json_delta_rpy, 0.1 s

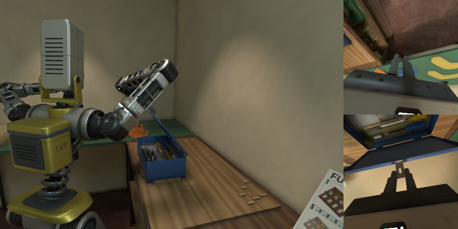R 406 -236 334, 42 -62 -67, 83 56 0, 22. L 369 241 251, 25 -1 -97, 1 100 -1, 12. Base. Camera -571 -626 549, 94 27 -22, 28 -96 2

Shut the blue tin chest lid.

{"right": {"position": {"x": -8.6, "y": 12.8, "z": -13.7}, "rotation": {"roll": -0.8, "pitch": -0.5, "yaw": 0.2}, "grip": 0.16}}
